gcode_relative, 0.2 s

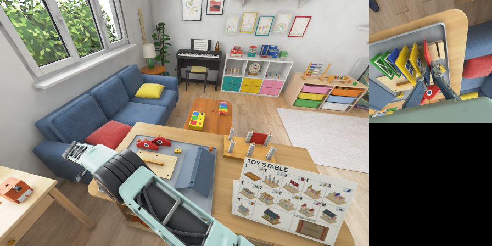R 363 635 104, 34 -1 -94, 1 100 -1, 5. Base. Camera 3 154 810, 75 17 -63, 22 -98 0

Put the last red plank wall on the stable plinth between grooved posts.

G91 G1 X0.5 Y0.1 Z12.4 A0.0 B0.0 C0.0 S0.0
